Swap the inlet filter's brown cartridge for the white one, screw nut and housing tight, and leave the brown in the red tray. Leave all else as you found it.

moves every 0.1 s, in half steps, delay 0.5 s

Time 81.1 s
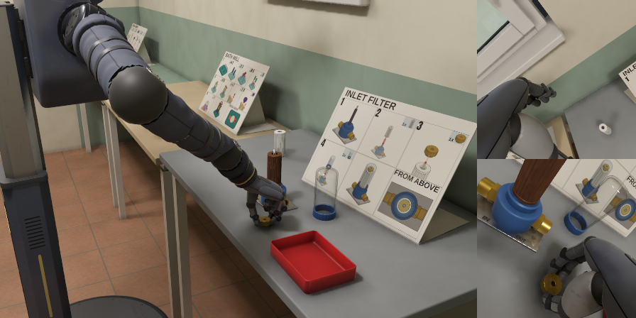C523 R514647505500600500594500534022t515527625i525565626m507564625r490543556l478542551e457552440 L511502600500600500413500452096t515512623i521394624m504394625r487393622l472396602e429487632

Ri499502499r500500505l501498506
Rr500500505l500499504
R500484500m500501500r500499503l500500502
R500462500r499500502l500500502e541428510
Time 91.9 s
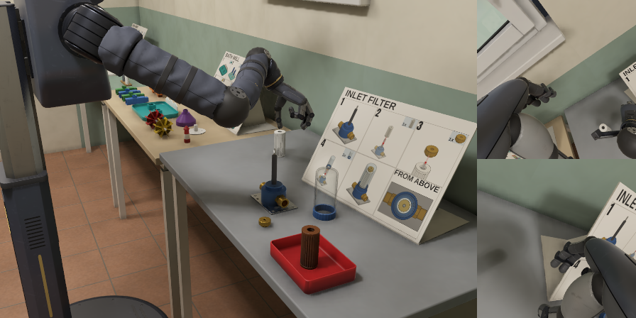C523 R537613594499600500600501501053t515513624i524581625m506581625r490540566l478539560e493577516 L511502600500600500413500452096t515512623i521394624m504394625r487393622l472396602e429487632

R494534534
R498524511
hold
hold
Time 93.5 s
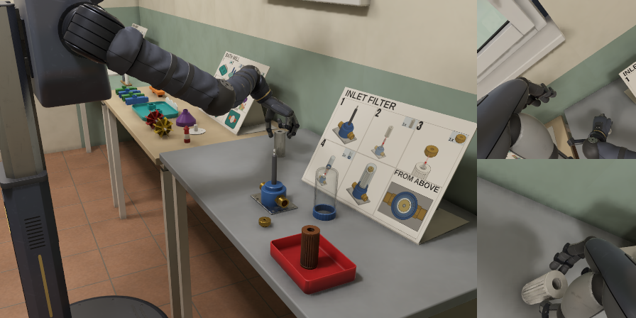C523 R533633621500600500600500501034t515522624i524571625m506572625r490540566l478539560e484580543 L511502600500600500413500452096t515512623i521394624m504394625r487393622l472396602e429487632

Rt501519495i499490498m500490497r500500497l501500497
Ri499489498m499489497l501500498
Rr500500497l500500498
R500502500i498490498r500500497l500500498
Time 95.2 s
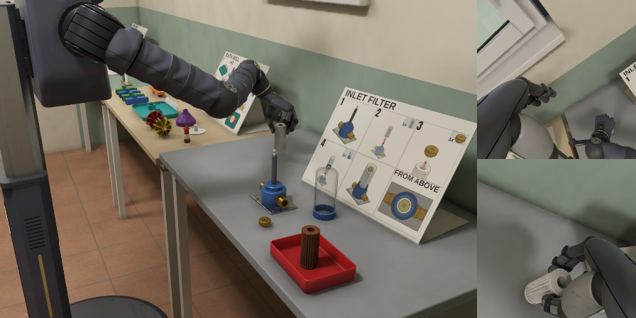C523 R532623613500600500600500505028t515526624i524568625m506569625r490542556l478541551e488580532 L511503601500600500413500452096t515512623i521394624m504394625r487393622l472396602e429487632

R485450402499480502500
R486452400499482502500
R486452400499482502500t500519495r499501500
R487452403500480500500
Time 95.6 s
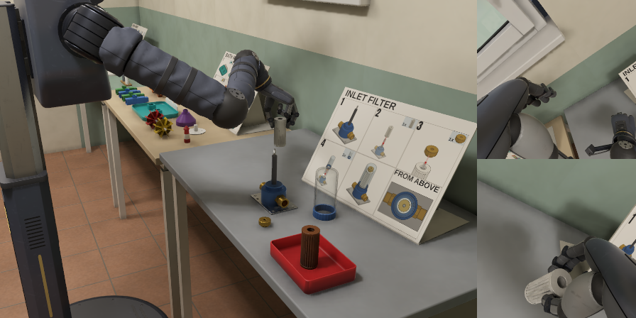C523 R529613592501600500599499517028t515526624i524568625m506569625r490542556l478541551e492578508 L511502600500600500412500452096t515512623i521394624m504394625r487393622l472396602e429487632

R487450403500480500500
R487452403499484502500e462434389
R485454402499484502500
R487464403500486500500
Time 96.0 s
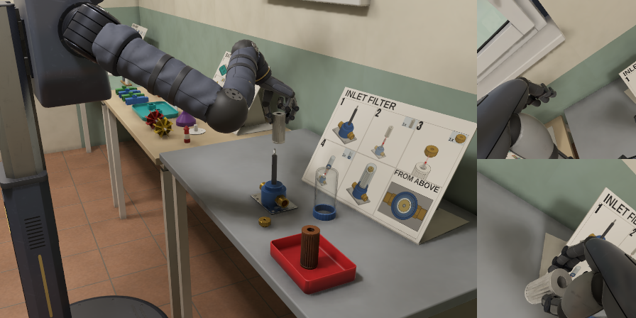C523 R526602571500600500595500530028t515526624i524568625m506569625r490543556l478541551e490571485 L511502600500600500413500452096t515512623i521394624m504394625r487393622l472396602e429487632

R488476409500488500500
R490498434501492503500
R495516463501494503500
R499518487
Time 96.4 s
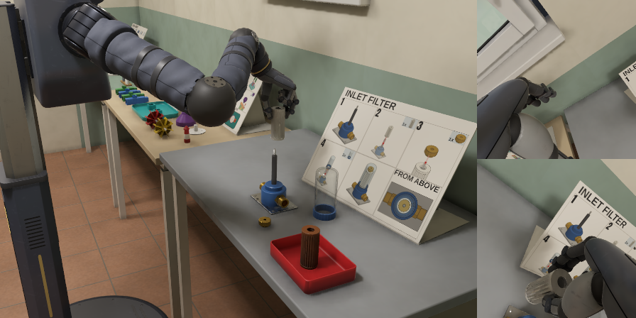C523 R524592550500600500591500542028t514525624i524568625m506569625r490543556l478541551e482558462 L511502600500600500413500452096t515512623i521394624m504394625r487393622l472396602e429488632

hold
R500500500
hold
R498502499
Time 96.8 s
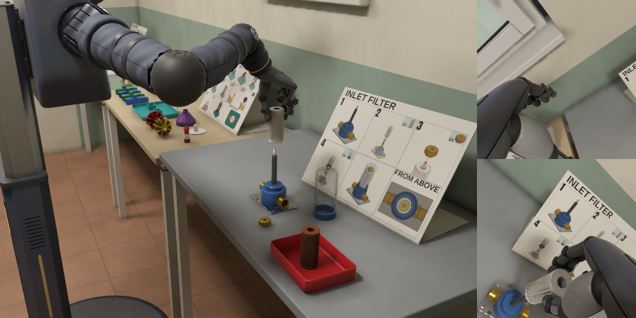C523 R521591536500600500587500549028t514525624i524568625m506569625r490543556l478541551e471545448 L510502600500600500412500452096t515512623i521394624m504394625r487393622l472396602e429487632

R497514501
R495530504
R497544505
R499552502
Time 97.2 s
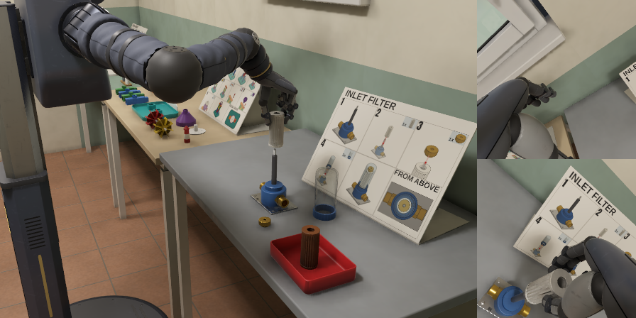C523 R522592535499600500587500549028t514525624i524568625m506569625r490543556l478541551e471545448 L511502600500600500413500452096t515512623i521394624m504394625r487393622l472396602e429487632

R499564497
R498576499
R499576502
R500568500
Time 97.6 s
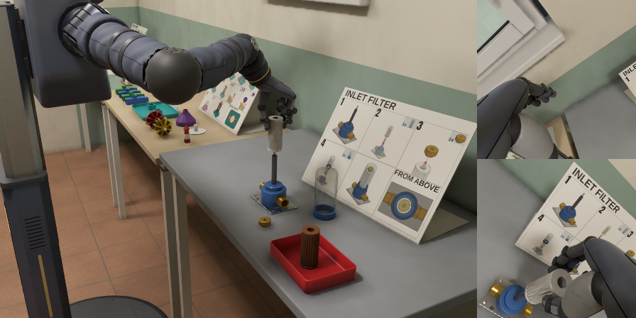C523 R521598536499600500587500549028t514525624i524568625m506569625r490543556l478541551e471546448 L511502600500600500413500452096t515512623i521394624m504394625r487393622l472396602e429487632

R500546500
R498526499t501515496i499493498m500492497
R498512499t500505499i500498499m500497499
Rt500499500i500501500m500501500
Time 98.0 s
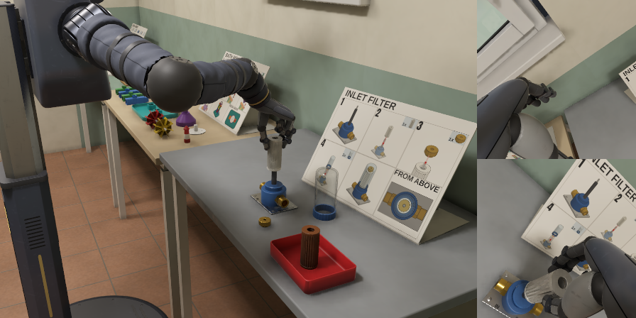C523 R521613536499600500587501549028t514526624i524568625m506570625r490543556l478541551e471551449 L511502600500600500413500452096t515512623i521394624m504394625r487393622l472396602e429487632

R500502500t500498500i500502500m500502500
Rt500497500i500503500m500503500
Rt500496500i500504500m500504500
Rt500494500i500506500m500505500r500498503l500499503
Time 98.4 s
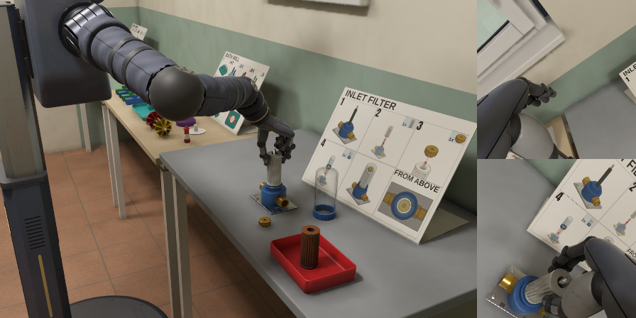C523 R521620536499600500587500549029t514525624i524568625m506570625r490543556l478541551e471554450 L511502600500600500413500452096t515512623i521394624m504394625r487393622l472396602e429487632

R500498500t501495500m500503500r500499503
Rr500498507l501498506
Rm501500500r500500504l501499503
R499496502r500500504
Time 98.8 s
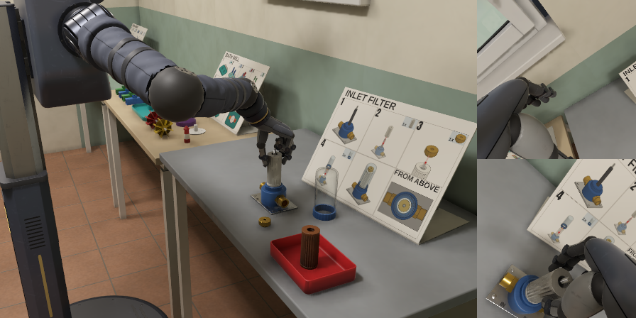C523 R521620536499600500587500549035t514522624i524572625m506573625r490543556l478541551e471554450 L511502600500600500413500452096t515512623i521394624m504394625r487393622l472396602e429487632

Rr500500502l500500502
R500498500r500500502
Rr500500502
Rl501500502
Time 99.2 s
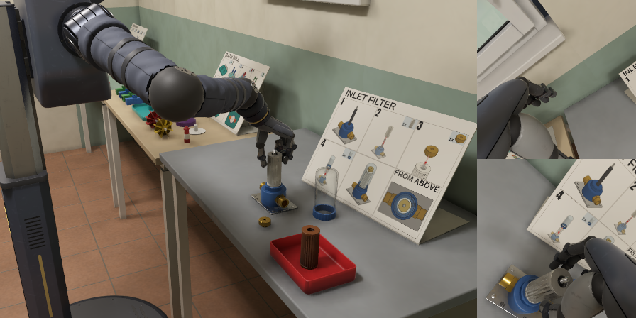C523 R521620536499600500587500549044t515517624i524577625m506576625r490541562l478539556e471554450 L511502600500600500413500452096t515512623i521394624m504394625r487393622l472396602e429487632

R500488500t500498500i500502500m500502500r500499501
R500468500
R500446500r500499501
R497432501
R496438488500502500500t500503500i500498500m500498500
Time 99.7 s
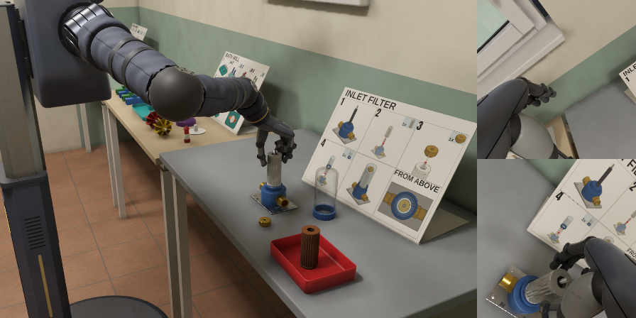C523 R521620536499600500587500549044t515517624i524577625m507576625r490541565l478539558e471554450 L511502600500600500413500452096t515512623i521394624m504394625r487393622l472396602e429487632

R491462466500504500500t501512499i499494500m499494499r500500498l500500499
R486492441500508500500t500505500i500498500m500498500r500500499l501500500
R479516419500512500500t500498500r501500500l500500501
R480534410500514500500r500500501l500500501
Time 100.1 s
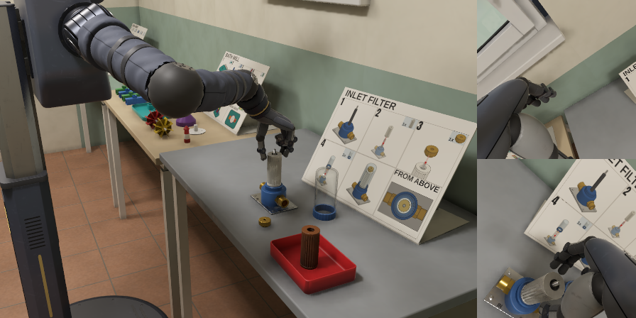C523 R521612536500600500587500549048t515516624i524578625m507578625r490540566l479539559e471550449 L511502600500600500413500452096t515512623i521394624m504394625r487393622l472396602e429487632

R479546415500514500500
R482562429500516500500
R487578444500516500500
R492588461500514500500
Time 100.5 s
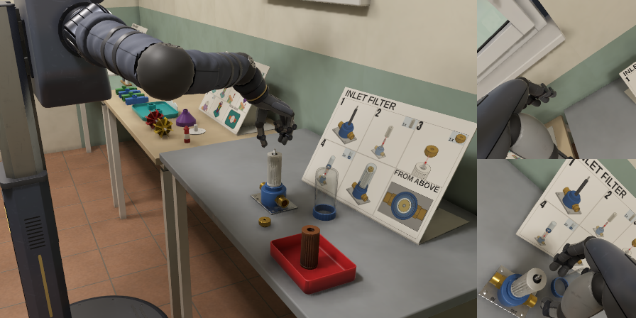C523 R519606527500600500589500545037t515523624i523575625m506575625r490540565l479539559e464536442 L511503600500600500413500452096t515512623i521394624m504394625r487393622l472396602e429487632

R495590478500512500500
R498576489500510500500
R499554494498508499500
R498530499
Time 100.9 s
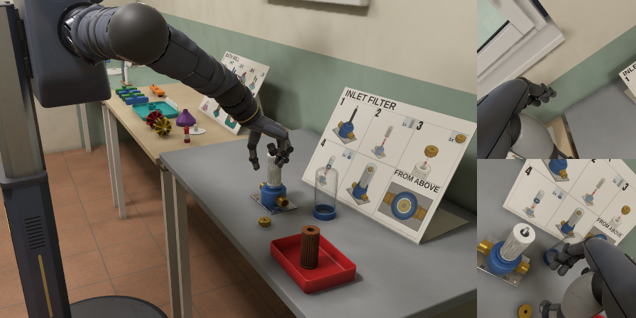C523 R515617510500600500594500535043t515517624i524576625m507576625r490540566l479539560e459527440 L511502600500600500413500452096t515512623i521394624m504394625r487393622l472396602e429487632

R499512502
hold
hold
R499512502
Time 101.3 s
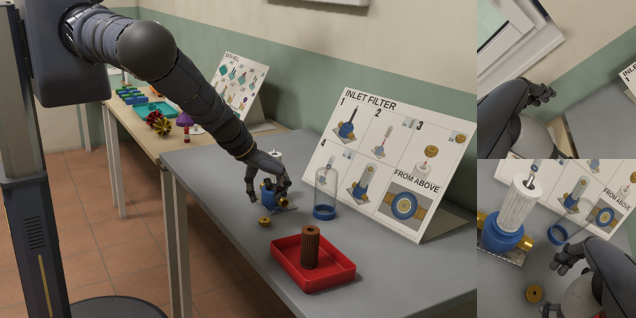C523 R514634505500600501596500527044t515517624i524576625m507576625r490540566l478539560e463537442 L511502600500600500413500452096t515512623i521394624m504394625r487393622l472396602e429487632

R499526502
R498538499
R498540499t500504500i500496500m500496500
R499534502t500512500i500488500m500488500
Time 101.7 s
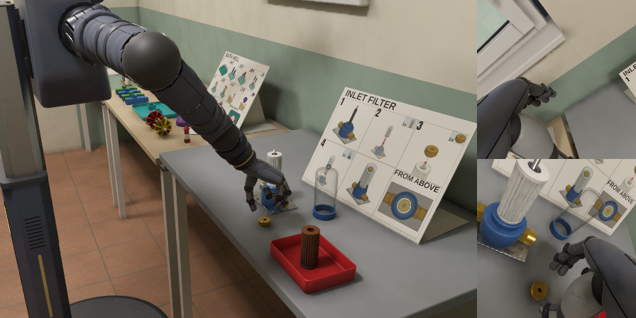C523 R514637505500600500597500526044t515517624i524576625m507576625r490540566l478539560e463538442 L511502600500600500413500452096t515512623i521394624m504394625r487393622l472396602e429487632

R500524500m500488500
R500512500t500510500m500493500
R500504500t500496500
Rt501505499i499497499m499497499r500500499l500500499
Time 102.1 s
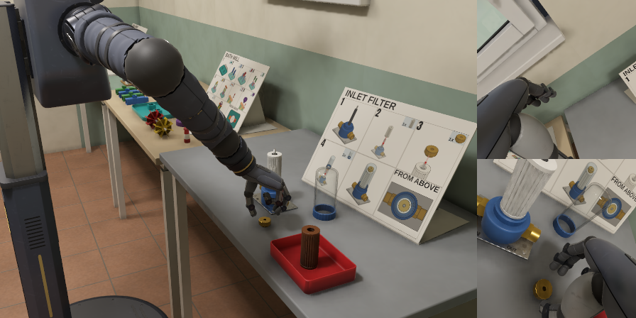C523 R514643505500600500597500526043t515517624i524576625m507576625r490540566l478539560e464543443 L511502600500600500413500452096t515512623i521394624m504394625r487393622l472396602e429487632

R500502500t501514496i499493498m499493497r500500497l501500497
Rt502522493i499491497m499491496
Rt502520494r500500497l501501497
Rt502520494i498490497m500491497r500500497l501500497
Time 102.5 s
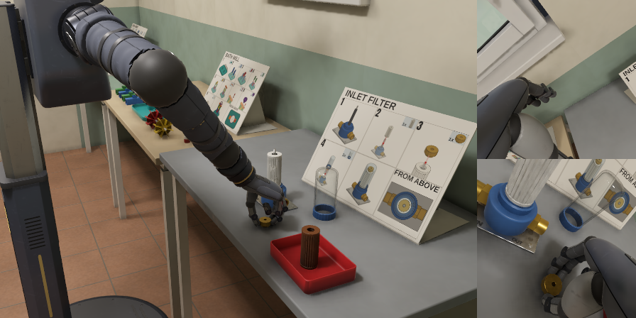C523 R514647505500600500597500526024t515527624i524566626m507565626r490540566l478539560e465545444 L511502600500600500413500452096t515512623i521394624m504394625r487393622l472396602e429487632

Rt501516496i498491498m500492498l501500498
Rt501513497i499492498m500494498r500500497l500500498
R499502502l500500498
Rr500501497l500500498
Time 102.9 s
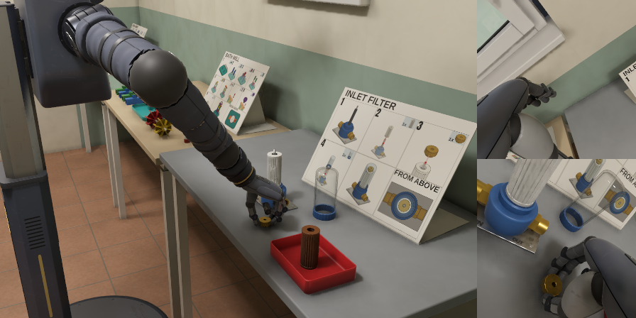C523 R514647505500600500597500526021t515528624i524565625m506564625r490540563l479539557e465546444 L511502600500600500413500452096t515512623i521394624m504394625r487393622l472396602e429487632

Ri499493498l500501498
Rt501516496i498492498m500494498r500501498
Rt501518494i498491497m500493497r500501498l500501499
R500490500500494500500t501520494i498490497m500492497l500501499
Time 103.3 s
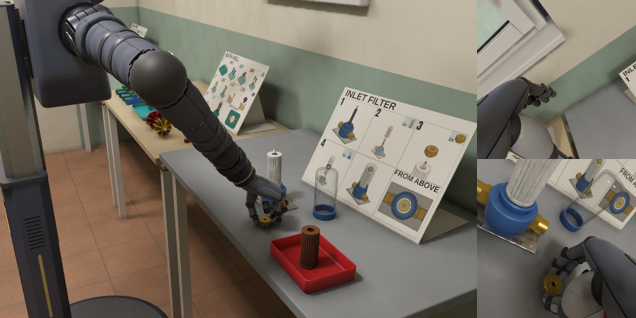C523 R514647505500600500597500526021t515527624i524564625m506563625r490540560l479540554e465546444 L511502600500600500413500452096t515512623i521394624m504394625r487393622l472396602e429487632

R500466500500482500500r500501499
R502450501500470500500t501516495i499491497m500493497r499502499l500501499
R501450503499458502500t501513496i499493498m500495498
R499454504499452502500t501515496i499492498m500494498
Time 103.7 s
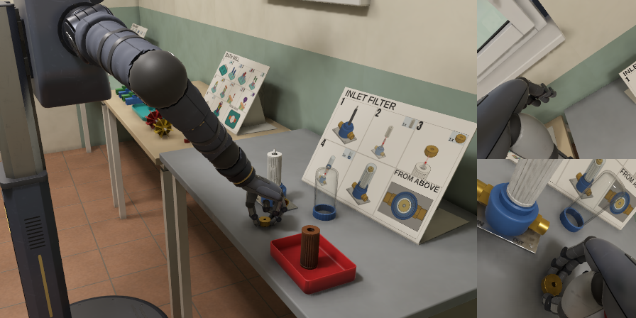C523 R514647505501600500597500526021t515527624i523564625m506563625r490541557l478541552e465546444 L511502600500600500413500452096t515512623i521394624m504394625r487393622l472396602e429487632

R501458503502450501500t501519494i499490497m500492497
R502468504502458501500t501520494
R502478504500468500500t501521494i498488497m500490497
R499482504500474500500m500490496
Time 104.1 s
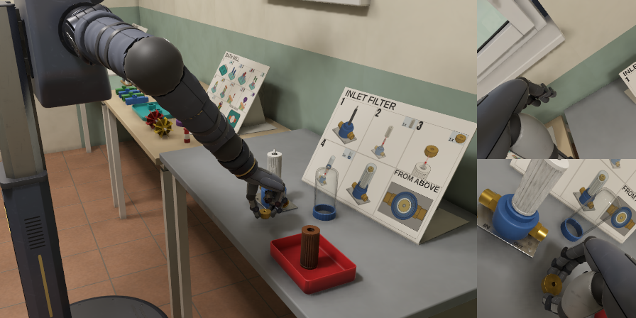C523 R514639506500600500589500545021t515527624i524564625m506563625r490543556l478542551e463538442 L511502600500600500413500452096t515512623i521394624m504394625r487393622l472396602e429487632

R499482504500474500500
R499484504500474500500
R502484504500474500500e502490501
R501482506500474500500e495502497
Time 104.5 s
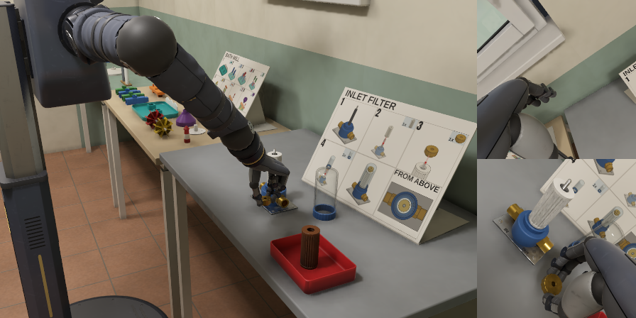C523 R514632507499600500572501570021t515528624i524564625m506564625r490543556l478542551e462531441 L511502600500600500413500452096t515512623i521394624m504394625r487393622l472396602e429487632

R501478510500466500500e492518495
R501474513500454500500
R502468516503444499500
R504464519502434501500
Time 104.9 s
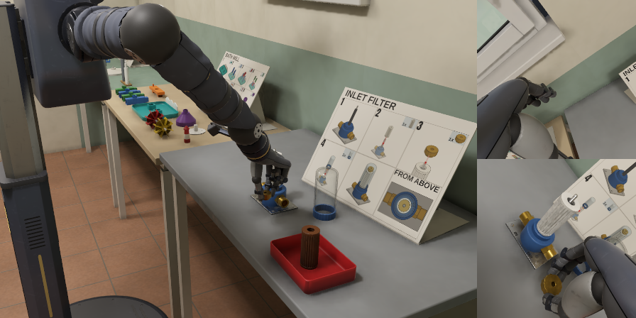C523 R515629507500600499558501582021t514528624i524564626m507563625r490543556l478542551e463527443 L511502600500600500412500452096t515512623i521394624m504394625r487393622l472396602e429487632

R506462528500420500500
R509460534500412500500
R509462537500410500500e548592541
R511464538500408500500e559590560
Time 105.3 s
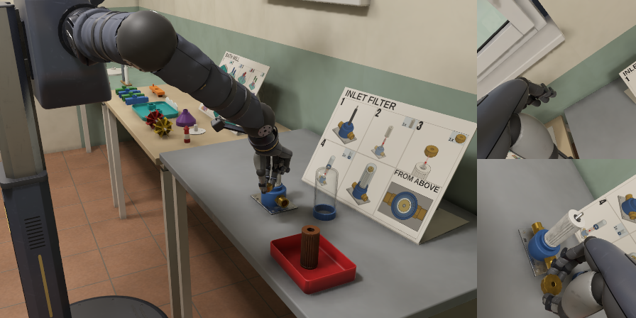C523 R515623509500600500530500595021t514528624i524564626m507563625r490543556l478542551e462531441 L511502600500600500413500452096t515512623i521394624m504394625r487393622l472396602e429488632

R510464540498408499500e570576576
R509466544497408501500e572558587
R511464545497408501500
R512466551497410501500
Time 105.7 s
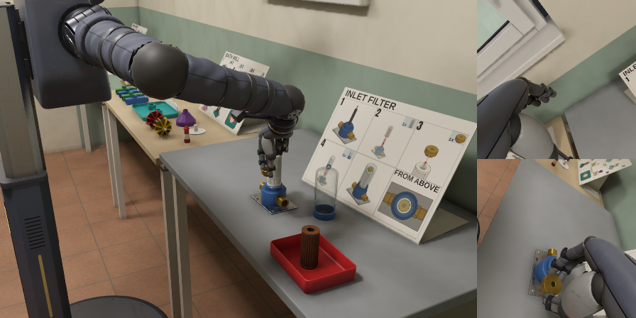C523 R517615516500600501469499595021t514528624i524564626m507563625r490543556l478542551e469547446 L511502600500600500413500452096t515512623i521394624m504394625r487393622l472396602e429488632

R513470556498414499500e566498600
R512486551498426499500e555472581
R510508533498446499500e537474557
R503518514498468499500e518488531
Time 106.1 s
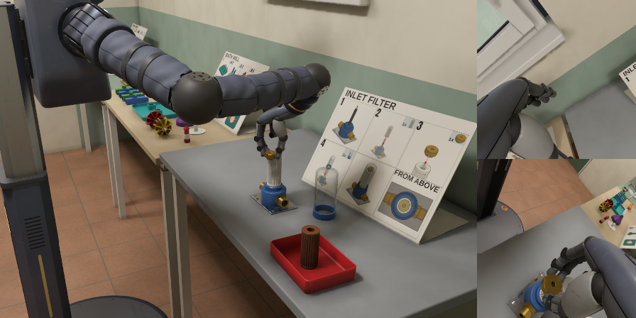C523 R519607525500600501416499555021t514528624i524564626m507563625r490543556l478542551e483560464 L511502600500600500413500452096t515512623i521394624m504394625r487393622l472396602e429487632

R501510503
Rt502514496i499492497m499494498
R500500500500500500500
R499500502
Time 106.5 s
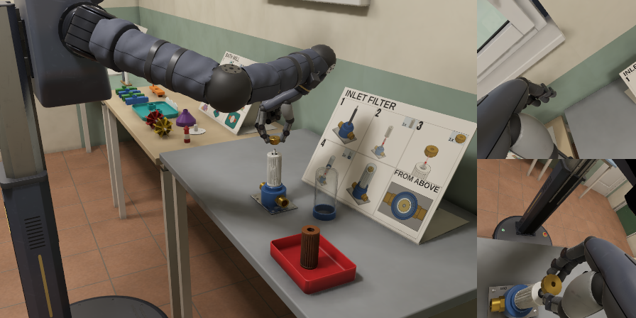C523 R521605535500600500400500504021t514528624i524564626m507563625r490543556l478542551e494557481 L511503601500600500413500452096t515512623i521394624m504394625r487393622l472396602e429487632

R498504503
R498512506
R498516506e502496504
R499516502e501490498
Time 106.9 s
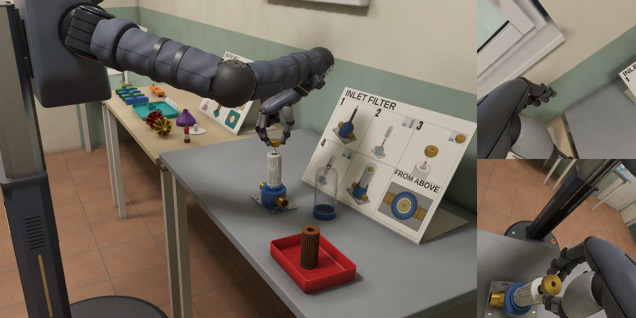C523 R522606535500600500400500498021t515528624i524564625m506563625r490543556l478542551e495557483 L511502600500600500413500452096t515512623i521394624m504394625r487393622l472396602e429487632

R500510500
hold
hold
hold
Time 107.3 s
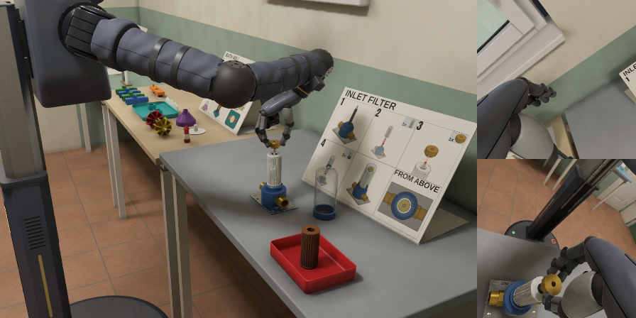C523 R521608536500600500400500498021t515528624i524564625m506563625r490543556l478542551e495557483 L511502600500600500413500452096t515512623i521394624m504394625r487393622l472396602e429487632

R498506499t500513497i499492498
R499512497500502500500t500512497m500495498e501494498
R501510498500516500500i499493498e499486490
R500504500500534500500t501511498m501496499e496488481
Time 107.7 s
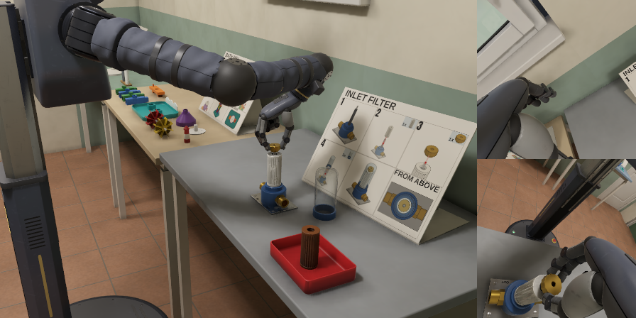C523 R521610536500600500400500498021t515528624i524564625m506563625r490543556l478542551e495556483 L511502600500600500413500452096t515512623i521394624m504394625r487393622l472396602e429487632

R500504500500560500500t501512497
R501504498500584500500t502514496m500495498
R501504498500600500500t502515496i498493498
R501504498500608500500t502514496
R501502498501612498500t502516496i498492498m500494498
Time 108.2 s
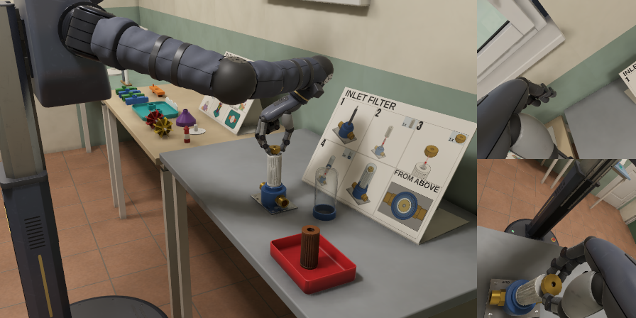C523 R521611536500600500400500506021t514527624i524564625m506563625r490543556l478542551e495555481 L511502600500600500413500452096t515512623i521394624m504394625r487393622l472396602e429487632

R501502498501612498500t503518495i499491498m500493498
R499502497500610500500t503519494i499490497
R499504497502604501500t503518495
R499504497501592498500t503516496i498491498
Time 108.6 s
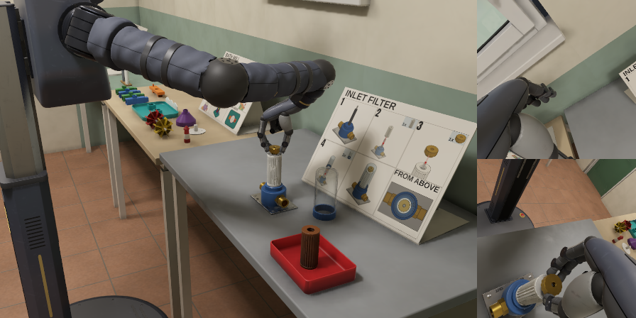C523 R522611536500600499422500563021t514527624i524564625m506563625r490543556l478542551e487554467 L511502600500600500413500452096t515512623i521394624m504394625r487393622l472396602e429487632

R499504497501580498500t503515496i498492498m500494498
R499504497500572500500t503514497
R498504499500570500500t502512497i499493498m500495498
R497504498500570500500t502511497m499496498
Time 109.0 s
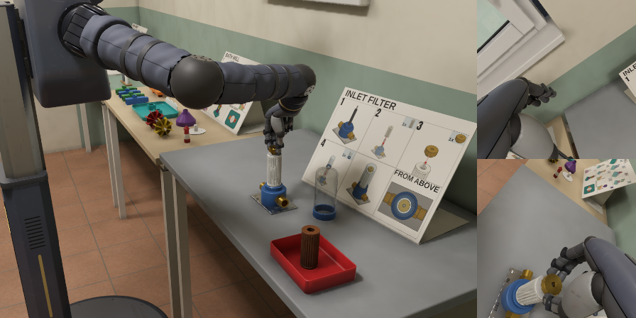C523 R522611536500600499491501600021t514528624i524564625m507563625r490543556l478542551e476548452 L511502600500600500413500452096t515512623i521394624m504394625r487393622l472396602e429487632

R497504498500568500500t502510498i499494498m499497499
R498504499500572500500t502509498
R498504499500582500500t502512497i498492498m500495499e521516519
R498504499500592500500t503515496i498491498m500493498
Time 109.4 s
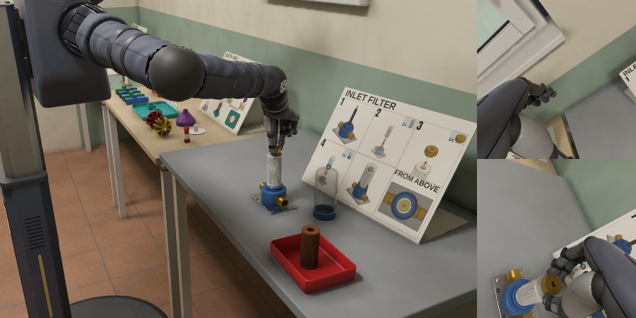C523 R522611536500600500546500589021t515527624i524564626m507563625r490543556l478542551e471544448 L511502600500600500413500452096t515512623i521394624m504394625r487393622l472396602e429487632

R498504499500600500500t503516495i498490497
R498504499500608500500t503516496
R497504501497612501500t502514496i499491497m500494498e561558585
R499502502497612501500m500495498
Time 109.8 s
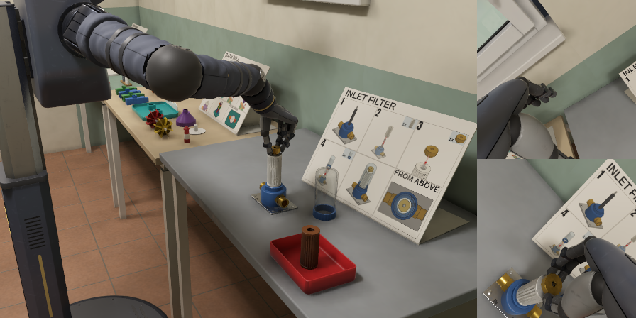C523 R522611535500600500584500554022t514527624i524565625m506564625r490543556l478542551e473545449 L511502600500600500413500452096t515512623i521394624m504394625r487393622l472396602e429487632

R499502502497600501500t502513497i499492498
R499504502499584502500t503515496e536522569
R497504501500570500500t502509498i499495499m500497499e539476557
R499502502498556499500t500501500i500499500m500499500e536454543
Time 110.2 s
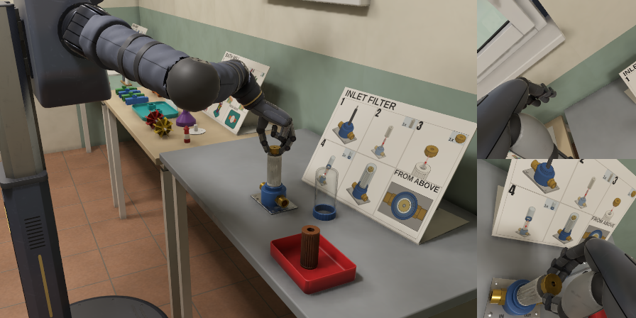C523 R521611535500600501599500483021t515528624i524564625m506563625r490543556l478542551e483555462 L511502600500600500413500452096t515512623i521394624m504394625r487393622l472396602e429487632

R499502502497534501500t500499500i500501500m500501500e526456529
R499502502499500502500t500497500i500502500m500502500e513458506
R500502500500466500500t501496500i500503500m500503500e497468479
R500500500500434500500i500503500m500503500
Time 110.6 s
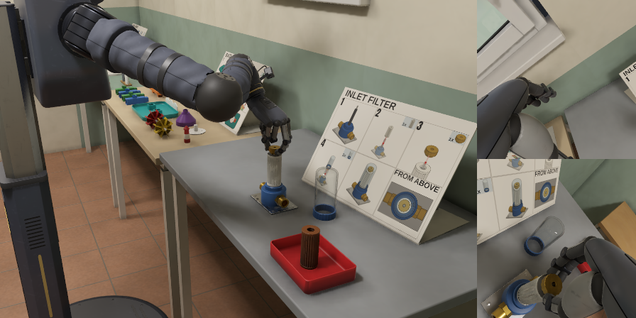C523 R521611535500600501566501425021t514527624i524564625m506563625r490543556l478542551e492559476 L511502600500600500413500452096t515512623i521394624m504394625r487393622l472396602e429488632

R498500499500412500500t500499500m500503500
R498498499502398501500i500502500m500504500r500499502l500499501
R501498498502390501500r500498502l501498502
R503498499500388500500r501497504l501498503
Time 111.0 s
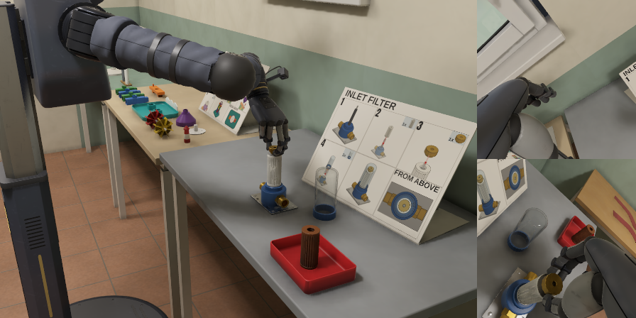C523 R521612536500600500556500417026t514525624i524567626m506565625r490543556l478542551e494550478 L511503601500600500413500452096t515512623i521394624m504394625r487393622l472396602e429487632

R500500500501392498500i500501500r500499506l501499506
R500500500501400498500r500499504
R500500500502408501500t501500500r500500503l500499503
R500498500502420501500r500500502l500499502
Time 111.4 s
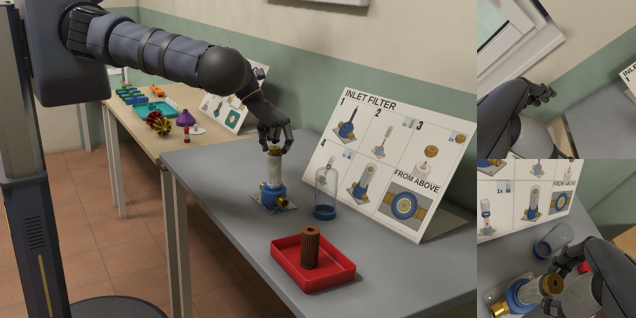C523 R521612536499600500595501469031t514523624i524569626m506570625r490542557l478541551e486546462 L511502600500600500413500452096t515512623i521394624m504394625r487393622l472396602e430487632

R503498499503430499500r500500502l500500502
R503498499503434499500r500500502
R503498499500434500500r500500502
R501498498500434500500
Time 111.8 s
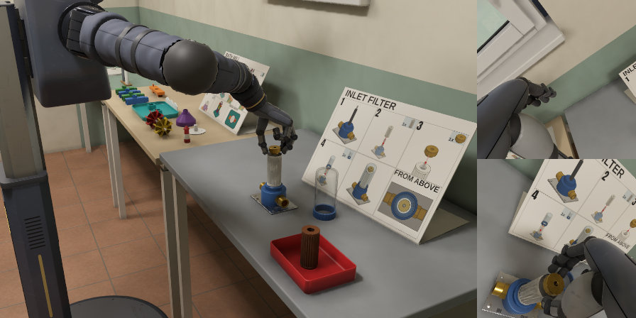C523 R521612536500600499590501543032t514523624i524570626m506571625r490540562l479540557e474541450 L511502600500600500413500452096t515512623i521394624m504394625r487393622l472396602e430487632

R500500500500434500500
R499500502500432500500
R499500502500422500500
R499500502502412501500e541508539
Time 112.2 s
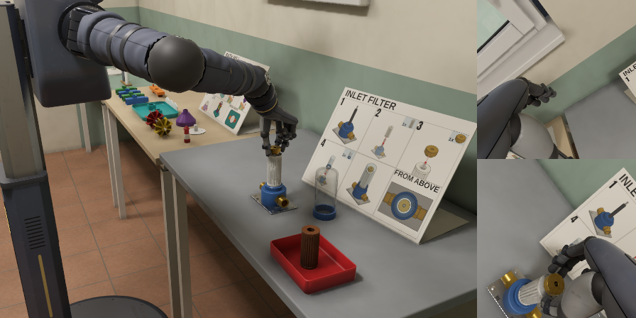C523 R521612536499600500557501582032t515523624i524571626m506571625r490540565l478539559e472540448 L511502600500600500413500452096t515512623i521394624m504394625r487393622l472396602e430487632

R501500503502404501500
R501498503500396500500
R499500502500390500500e560514577
R499500502500388500500i499498500m500499500
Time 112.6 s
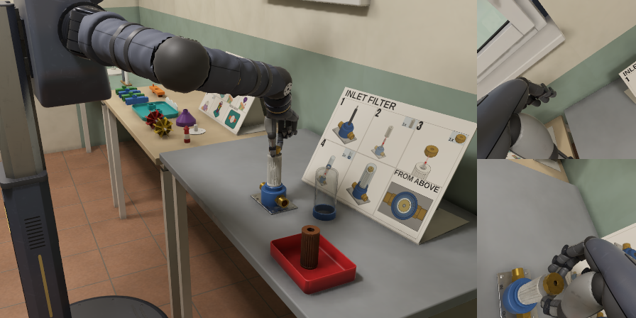C523 R521612535500600499511501599032t515523624i524571626m506571625r490540566l478539559e477542452 L511502600500600500413500452096t515512623i521394624m504394625r487393622l472396602e429487632

R499498502500392500500t500504500i499494500m500495500
R500500500498400499500e538502573
R500500500498418499500t500504500m500495500
R500500500498440499500t500505499i500497499m500498499
